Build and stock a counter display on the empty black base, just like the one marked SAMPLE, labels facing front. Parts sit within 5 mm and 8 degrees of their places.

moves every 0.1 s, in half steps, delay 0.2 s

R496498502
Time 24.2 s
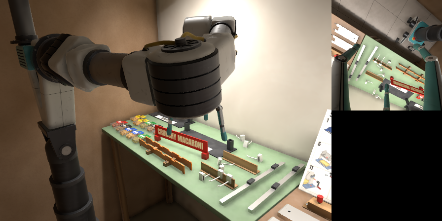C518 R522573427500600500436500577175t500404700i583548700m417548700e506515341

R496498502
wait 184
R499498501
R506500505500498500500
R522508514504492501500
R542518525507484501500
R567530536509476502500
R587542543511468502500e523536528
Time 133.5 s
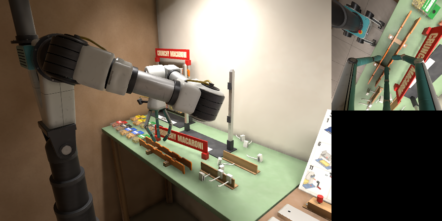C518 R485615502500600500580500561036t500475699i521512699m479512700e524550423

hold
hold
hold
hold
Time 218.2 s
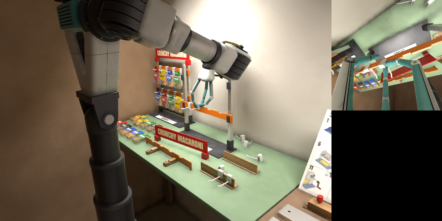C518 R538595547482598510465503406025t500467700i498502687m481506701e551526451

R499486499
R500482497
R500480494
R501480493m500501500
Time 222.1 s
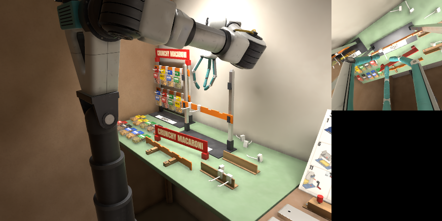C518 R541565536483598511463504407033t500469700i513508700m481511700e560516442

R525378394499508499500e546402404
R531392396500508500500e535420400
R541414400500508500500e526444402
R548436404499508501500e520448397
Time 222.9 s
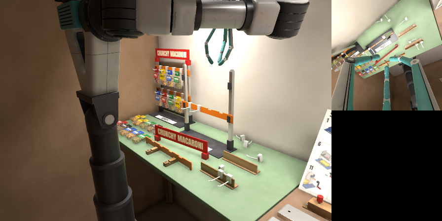C518 R553533505485598513455505411033t500469700i513508700m481511700e572493412

R601550411501514499500
R608570415501514499500
R606584426501514499500
R600594439501514499500
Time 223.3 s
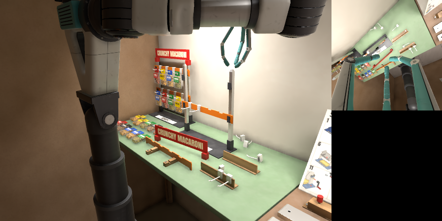C518 R567536491486598515449506414033t500469700i513508700m481511700e572493396

R584600460501514499500
R571606478503512497500
R556610497503512497500
R543616515503510497500
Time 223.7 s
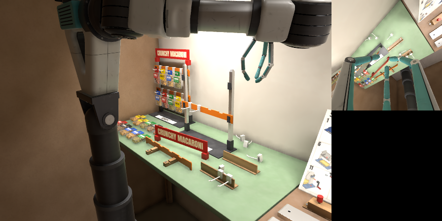C518 R584550480487598517443507418033t500469700i513508700m481511700e570497384

R527622535501510499500
R516630554501508499500
R503636572500508497500
R492638584500508497500
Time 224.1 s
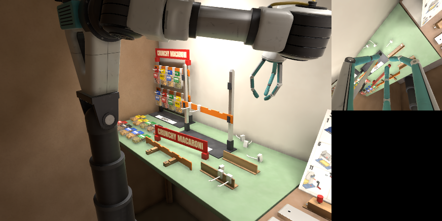C518 R592568481489598519438508422033t500469700i513508700m481511700e569504385

R483638592
R480638595503506497500
R480636595503506497500
R480632592503506497500
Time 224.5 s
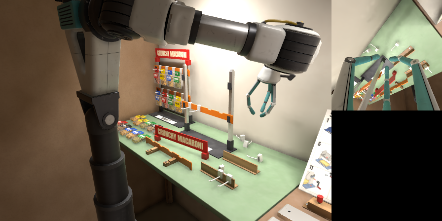C518 R592590494489598519435508424033t500469700i513508700m481511700e569513396

R482622578503506497500
R482610562
R487588542
R490564526
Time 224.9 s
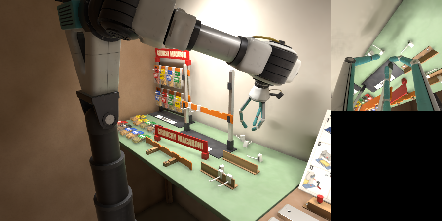C518 R590611508490597520433508426033t500469700i513508700m481511700e565523412

R492538515
hold
hold
hold
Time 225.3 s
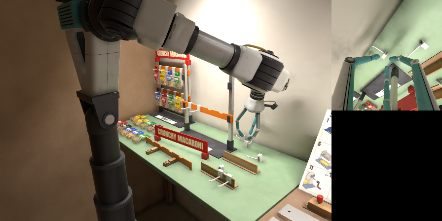C518 R588624514491597521432509427033t500469700i513508700m481511700e562529419

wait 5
R497496500
hold
hold
Ri504502500m502499500
hold
Rm501499500
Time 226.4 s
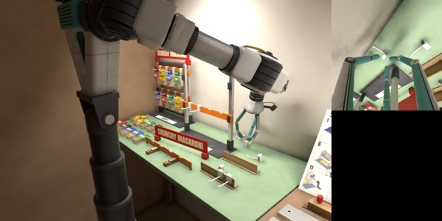C518 R588625514491597521432510427033t500469700i513508700m481511700e562529419

hold
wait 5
R496512502499502501500
R493528505
R492540506
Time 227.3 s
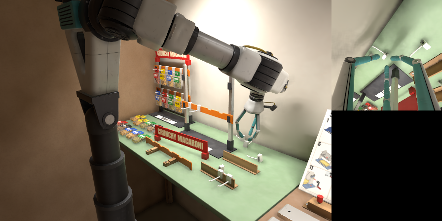C518 R588625514491597521432510427035t500469700i517510700m483510700e562529419

R493542507499502501500
R493538507
R493532507
R496520504
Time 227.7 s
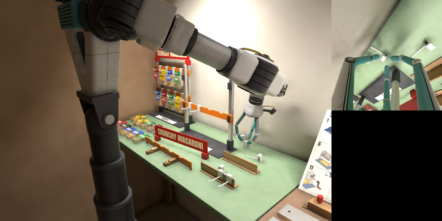C518 R588630515491597520431508428035t500469700i517510700m483510700e560532422

hold
hold
hold
hold
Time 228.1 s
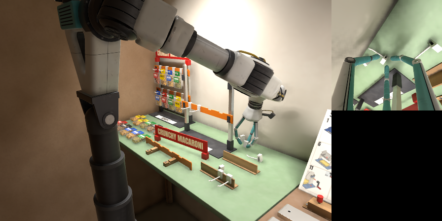C518 R587634516490597520431508428035t500469700i517510700m483510700e558534425

Ri497498501m503498501
hold
Ri497498501m503498501
Ri495497500m505497500
Ri495497500m505497500
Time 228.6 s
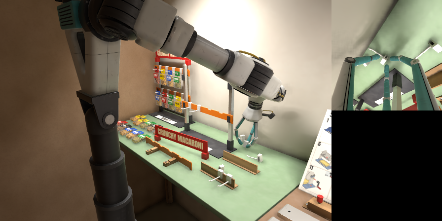C518 R587634516490597520431508428031t500469700i515508701m485508701e558534425

Ri494497499m506497499
Ri495497499m505497499
Rm504498499
hold
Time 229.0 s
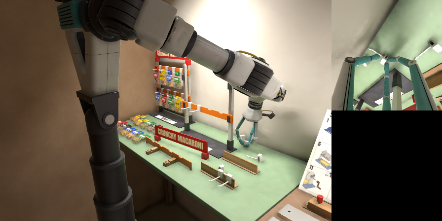C518 R587634516490597520431508428021t500469700i508505700m491505700e558534425

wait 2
Rt500504501
hold
Rt500505501
Rt500506500
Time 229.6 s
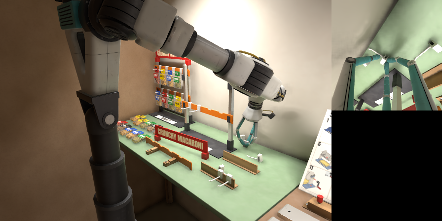C518 R587634516490597520431508428016t500471700i506503700m494504700e558534425

Rt500506500
Rt500507499
Rt500507499
Rt500507499
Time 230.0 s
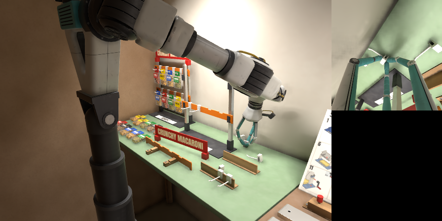C518 R587634516490597520431508428011t500478701i506503700m494504700e558534425

Rt500507499i499499499m501499500
Rt500508498i498497498m501497499
Rt500509497i497495498m501495499
Rt500509497i497493498m502493498
